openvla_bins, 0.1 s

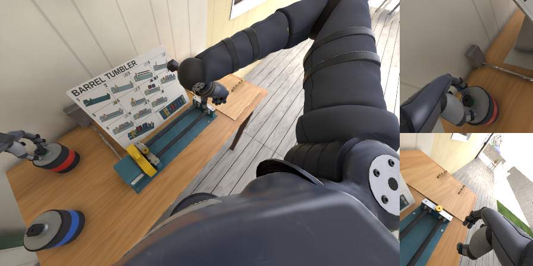R 43 -109 527, 0 53 85, 67 -63 39, 42, tips 15 18 124, 23 75 125, 6 75 125, -10 40 66, -22 39 60. L -581 66 483, 0 53 85, 42 77 -48, 41, tips 15 -19 124, 24 -75 125, 7 -75 125, -10 -40 66, -21 -39 59. Base. Camera 1408, 0 -52 -85

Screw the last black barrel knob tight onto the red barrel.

128 128 128 128 128 128 111 128 128 128 128 128 128 128 128 128 128 128 128 128 128 128 128 128 128 128 109 100 109 128 128 128 128 128 128 128 128 128 128 128 128 128 128 128 128 128 128
